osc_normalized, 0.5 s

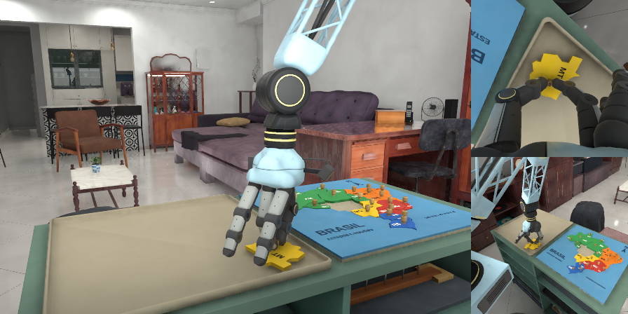R 546 43 40, -1 5 -100, -25 97 5, 7, tips 0 -16 175, 30 118 163, 0 14 177, -30 117 163. Base. Camera 102 550 326, 73 -66 -19, -67 -74 -1

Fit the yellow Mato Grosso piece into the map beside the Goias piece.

[0.019, -0.137, 0.227, 0.003, 0.011, -0.271, 1.00, 0.000, -0.025, 0.013, 0.000, -0.073, 0.051, 0.000, 0.047, 0.021, 0.000, -0.073, 0.051, 0.000, 0.000, 0.000]
